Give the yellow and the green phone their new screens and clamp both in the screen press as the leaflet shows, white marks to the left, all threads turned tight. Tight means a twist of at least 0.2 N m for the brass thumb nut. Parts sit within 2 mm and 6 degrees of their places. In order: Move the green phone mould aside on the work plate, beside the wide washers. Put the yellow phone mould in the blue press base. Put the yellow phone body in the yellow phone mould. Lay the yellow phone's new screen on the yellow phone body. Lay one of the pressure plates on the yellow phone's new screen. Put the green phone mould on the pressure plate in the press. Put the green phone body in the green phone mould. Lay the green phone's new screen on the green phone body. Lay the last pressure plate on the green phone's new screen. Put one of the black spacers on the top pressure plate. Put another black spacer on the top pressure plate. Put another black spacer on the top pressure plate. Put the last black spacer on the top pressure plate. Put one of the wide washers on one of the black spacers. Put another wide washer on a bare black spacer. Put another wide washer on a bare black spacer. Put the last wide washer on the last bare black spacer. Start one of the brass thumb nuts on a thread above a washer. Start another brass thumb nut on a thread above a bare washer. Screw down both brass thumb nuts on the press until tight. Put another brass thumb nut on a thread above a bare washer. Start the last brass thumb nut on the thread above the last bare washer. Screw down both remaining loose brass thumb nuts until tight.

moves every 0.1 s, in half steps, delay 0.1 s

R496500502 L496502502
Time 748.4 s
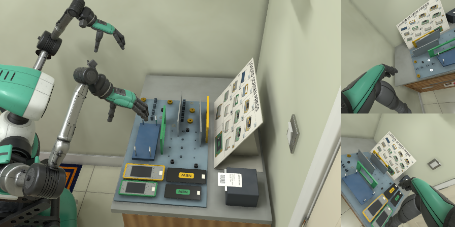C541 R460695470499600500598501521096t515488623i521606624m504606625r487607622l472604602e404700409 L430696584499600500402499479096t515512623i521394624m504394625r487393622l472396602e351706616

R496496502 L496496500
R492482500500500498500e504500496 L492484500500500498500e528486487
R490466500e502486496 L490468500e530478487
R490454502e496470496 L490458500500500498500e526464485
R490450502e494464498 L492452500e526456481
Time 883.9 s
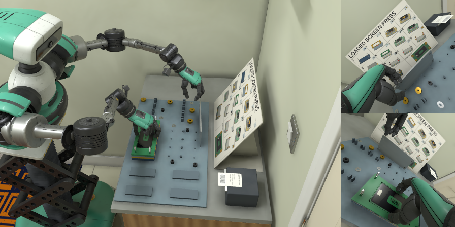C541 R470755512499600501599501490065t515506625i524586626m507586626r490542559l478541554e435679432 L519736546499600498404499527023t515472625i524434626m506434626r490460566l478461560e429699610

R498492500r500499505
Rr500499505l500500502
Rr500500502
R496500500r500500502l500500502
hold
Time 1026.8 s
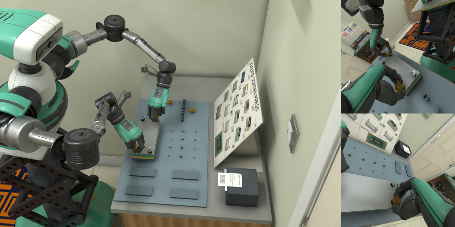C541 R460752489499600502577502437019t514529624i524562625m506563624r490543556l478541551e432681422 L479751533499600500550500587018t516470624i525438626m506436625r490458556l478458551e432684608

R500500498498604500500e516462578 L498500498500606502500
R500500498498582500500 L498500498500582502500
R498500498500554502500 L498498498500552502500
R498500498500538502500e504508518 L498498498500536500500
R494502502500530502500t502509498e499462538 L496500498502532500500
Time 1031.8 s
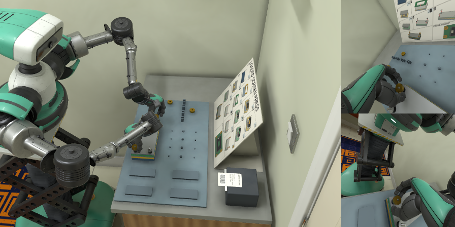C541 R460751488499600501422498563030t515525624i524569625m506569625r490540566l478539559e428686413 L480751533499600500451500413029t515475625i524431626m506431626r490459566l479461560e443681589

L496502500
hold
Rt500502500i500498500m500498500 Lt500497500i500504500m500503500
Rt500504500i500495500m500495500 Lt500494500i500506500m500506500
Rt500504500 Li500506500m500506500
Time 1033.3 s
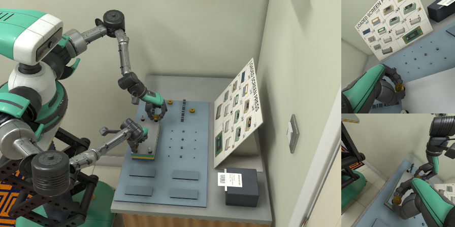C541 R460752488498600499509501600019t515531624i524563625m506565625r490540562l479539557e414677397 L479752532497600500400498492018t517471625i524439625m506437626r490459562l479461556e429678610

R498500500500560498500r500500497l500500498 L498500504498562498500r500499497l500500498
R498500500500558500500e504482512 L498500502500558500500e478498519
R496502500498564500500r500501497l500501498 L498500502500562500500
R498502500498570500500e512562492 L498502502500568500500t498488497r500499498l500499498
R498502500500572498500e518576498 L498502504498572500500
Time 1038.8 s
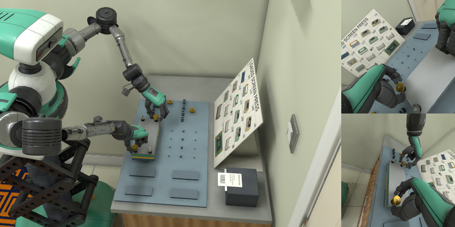C541 R460752488498600500549501587030t515524624i524569625m507569625r490540566l478540558e413655406 L480751533499600499406499534030t515476624i524431625m507430625r490460566l478461560e421679618

R496502498500460500500 L498502498500460500500
R496502500500446500500e516600482 L498502500500448500500
R496504500500422500500l500499501 L496504502502424500500
R498504498502404500500 L498500500502404500500e572500416
R498500500502396500500 L498502498502396500500
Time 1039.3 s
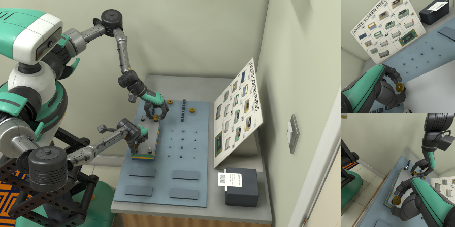C541 R460752488498600499503501600030t515524624i524569625m507569625r490540566l479539559e415677398 L479752533499600500401499486030t515476624i524431625m507430625r490460566l478461560e429678610

R498500502502392500500 L500500500502394500500e562512406
R498500502500392500500 L498500500500392502500
R498500502500412500500 L496500500500412502500
R498502502500452498500 L494502500502454502500e521512457
Re517500528
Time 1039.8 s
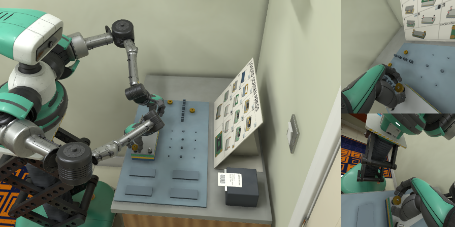C541 R460752488499600501423498563030t515524624i524569625m507569625r490540566l478539560e427686413 L480752533499600499451499413030t515476624i524431625m507430625r490460566l478461560e442682590

hold
hold
hold
R498502500498500500500t500505500i500495500m500495500 Lt500496500i500505500m500505500
L498502500
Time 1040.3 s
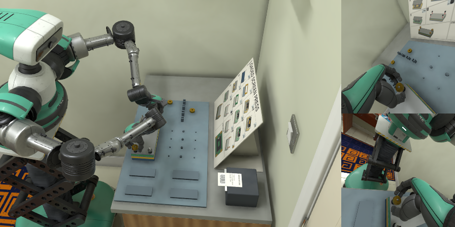C541 R460752488500600501419499558030t515524624i524569625m507569625r490540566l478539560e428685414 L479751533498600500456499410030t515476624i524431625m507430625r490460566l478461560e443681589

Rt500505500i500495500m500495500 Li500505500m500505500
R496500498500508500500t500504500i500499500m500500499 L496502500500506500500t499497500i500505500m500505500
R496500498500544500500t500504500 L496502500500542500500t499501500i500505500m500505500
R496502500500584500500t501503499i499497499m500497499e467500449 L498502500498584500500i500503500m499500500
R496502500500604498500t502507498i499494499m499493499r500500498l501501498 L496500500498604500500t500496499i499501499m499501499
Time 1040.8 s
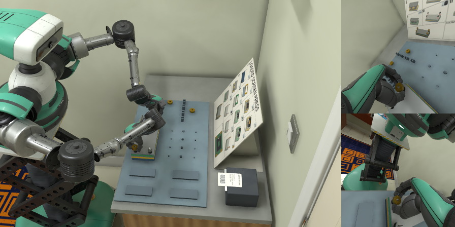C541 R460752488499600500433499574022t514530625i524565626m507567625r490540566l478539560e424685408 L480752533498600500439499421021t515474624i524438626m507437626r490460566l478461560e440680595

R496500500498606498500t503510497i499492498m499492498r500500497e455480445 L494500500498606498500t501490498i499502499m500503498r500499498l501500498e452490573
R496500500500604500500t502511497i499493498l501500497 L494502500500602500500t501488498i499505498m500506498r500500497
R496502500500600500500r500500497l501500497e469448477 L496500500500598500500t500490498i499507498l501500497
R496500500500584498500r500500497 L498500500498584500500i499508498m500506498r500500497
R496500500500568498500m500495498r500500497l500500498 L496500502496568498500i499507498r500500497l501500497
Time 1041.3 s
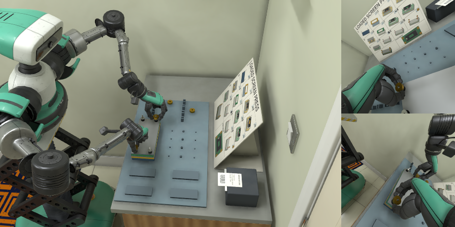C541 R460752488498600499511501599019t514530624i524564625m506564625r490540563l479539557e414677397 L479752532498600501400498494018t516471624i524438625m506437625r490460563l479461557e429678611

R496502500500560500500r500500497l500500498 L496500502498560498500t499490497
R494502500500560500500e506484512 L498502500498560500500r500500497l500500498
R494502502498564500500r500501497l500501498e508528498 L496502500498564502500l500500498e490488506
R496502502500568500500e512566492 L496502502498568502500
R498502500500572498500 L496502502500568500500i499506498r500499498l500499498
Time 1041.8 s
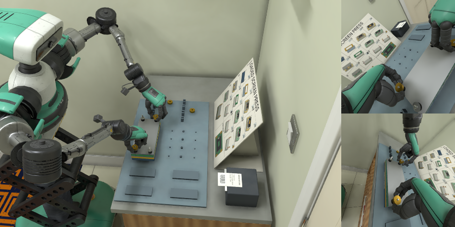C541 R460752488498600500564502576019t514530624i524564625m506564625r490540559l479540553e412669397 L479752532498600500415498552018t515471624i524439625m506437625r490460559l479461554e419679619

R498500500500574498500t503511497r500501498l500501498 L496502502500570500500
R498500502498572500500 L496502502498570500500e524496481
R498502502498572500500 L498502502498572502500r500499499l500499499
R500502502500580500500m500496499r499502499l500501500 L498500502500578502500
R500502502500586500500 L496502502498586500500
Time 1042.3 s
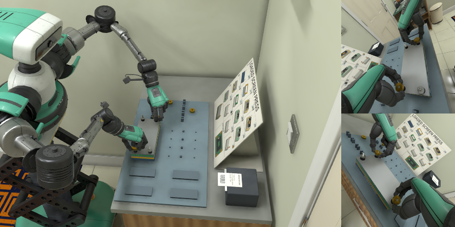C541 R460752488498600501598502521019t514530624i524564625m506563625r490541556l478541551e418677402 L479752533499600501463499593018t515471624i524438625m506437625r490459557l479460552e419678619

R500502502498594500500e558514582 L498502502498596500500r499499499l500499499
R500502502498602500500e554510591 L498500502500604502500e574522430
R500500502498606502500 L498500500500606502500
R500500500498606502500e536500587 L498500500500608502500e575514404
R500502500498608502500e526468587 L496500500500608502500
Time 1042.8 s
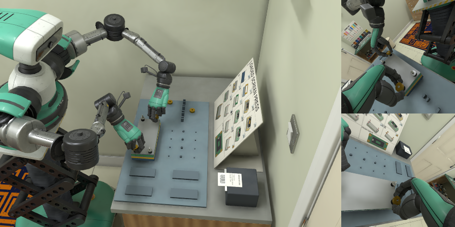C541 R460752489499600502579502438019t513529624i524562625m506563625r490543556l478542551e432681421 L479752533500600500548500588018t516471624i524438625m506437625r490458556l478458551e432683608

R500500500498608500500e520486575 L496500500502606502500
R500500500500586502500e511504546 L498500500502584502500
R500502500500554502500e507502532 L498500500502554502500
R498500500500536502500e503490524 L496500500502536500500
R496502502500530502500t505512497i499496499e501474528 L496500500502532500500
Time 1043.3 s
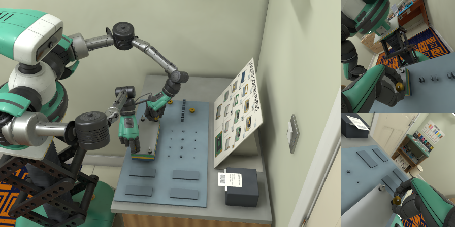C541 R460752489500600500508501400019t513529624i524562625m506564625r490543556l478542551e436676438 L479752533499600499597501524018t516471624i524438625m506437625r490458556l478458551e443684590

R496502502502528502500e490414562 L498500500502530500500
R498502500502528500500e478394581 L498500500502528500500
R500498498500530500500t502509498e476424573 L496498500502528500500
R498500498500540502500t502511497e474446577 L496500500502540500500
R498502496500562502500e467454599 L498502500502562500500
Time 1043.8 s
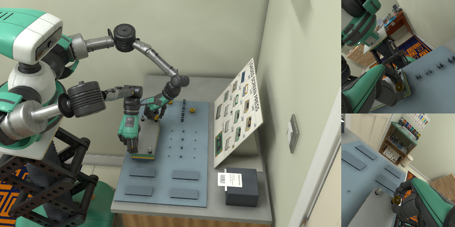C541 R460752489500600500483500401019t515530624i524563625m506564625r490543556l478542551e432657451 L479752533499600499600501500018t516471624i524438625m506437625r490458556l478458551e445683585

R500498498502574500500e469472599 L498498500500574500500
R500498500502552500500m500497499e486500562 L496500500500552500500
R500498500502522500500 L498500498502522500500
hold
L496500500
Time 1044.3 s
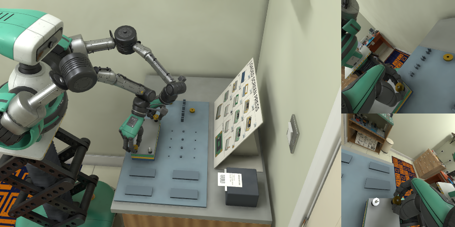C541 R460752488499600501442500419019t514530624i524563625m506564626r490543556l478542551e424648469 L479752533498600500590502456018t515471624i524438625m506437625r490458556l478458551e446682579

hold
hold
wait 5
Rt502506499i499497499m500497499 Lt499495499i499503499m500503499
R498500498500492500500t500501500i500499500m500499500 L496498500500494498500t500499500i500501500m500501500
R496502498500456500500t500499500i500501500m500501500e515514476 L496498500500456498500t500501500i500499500m500499500
